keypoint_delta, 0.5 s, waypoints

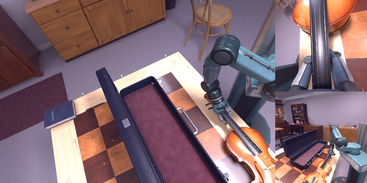R 311 893 376, 37 71 -60, -92 18 -36, 0, tips 0 13 115, 10 -7 118, -10 -9 117. Camera 1694, -15 81 57, 98 18 0

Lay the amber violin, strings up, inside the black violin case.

R506425483487508501486508504t500514488i500487491m500488491
